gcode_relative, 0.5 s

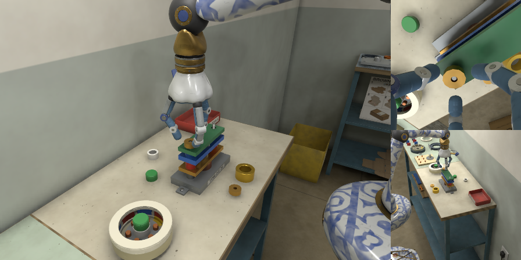R 532 165 136, -1 -1 -100, -92 -39 1, 43, tips 0 -30 146, 26 14 147, -26 14 146. Base. Camera 252 610 431, 46 -75 -47, -86 -52 0

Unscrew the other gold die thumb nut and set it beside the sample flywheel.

G91 G1 X0.9 Y0.1 Z-16.4 A-0.1 B-0.3 C-7.6 S43.0
